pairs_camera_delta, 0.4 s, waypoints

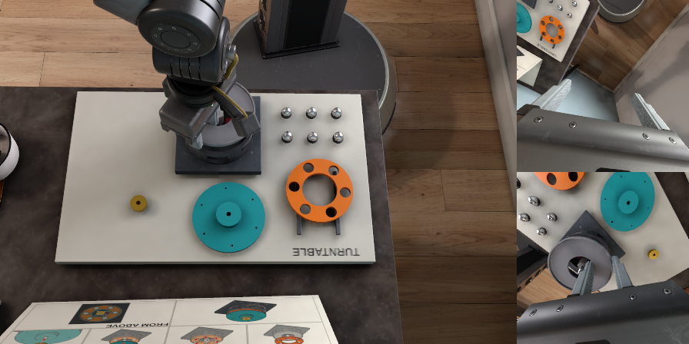R -80 -62 775, -4 36 93, -50 80 -33, 33. L 365 -109 553, -4 37 93, 92 -34 17, 110. Camera 1564, 3 -37 -93

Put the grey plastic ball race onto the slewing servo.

R: position x=+0 y=+6 z=+15 rotation rx=-0.1 ry=+0.1 rz=-0.1 grip=-32 | L: position x=+0 y=+0 z=+0
